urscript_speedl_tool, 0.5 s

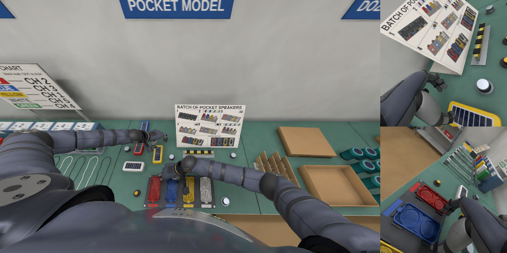R -105 729 170, 0 100 0, -100 0 -1, 69, tips 15 5 125, 24 89 126, 6 88 126, -10 41 63, -22 39 58. L -189 720 380, 0 100 0, -71 0 -70, 52, tips 15 -13 124, 24 -80 125, 6 -80 125, -10 -40 66, -21 -40 59. Base. Camera 802, 0 81 58, 100 0 0

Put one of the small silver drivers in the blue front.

speedl(in_tool([-0.088, -0.220, 0.001, 0.01, -0.01, 0.02]), a=5) # right
rq_move(72) # right
set_thumb([0.000, 0.000, 0.000]) # right
set_index([0.000, 0.000, 0.000]) # right
set_middle([0.000, 0.000, 0.000]) # right
set_ring([0.000, -0.002, 0.004]) # right
set_little([0.000, 0.000, 0.002]) # right
speedl(in_tool([0.158, -0.010, 0.033, 0.00, 0.00, 0.00]), a=5) # left
rq_move(118) # left
set_thumb([0.000, 0.000, 0.000]) # left
set_index([0.000, 0.000, 0.000]) # left
set_middle([0.000, 0.000, 0.000]) # left
set_ring([0.000, 0.000, 0.000]) # left
set_little([0.000, 0.000, 0.000]) # left
set_base([0.000, 0.000, 0.000])
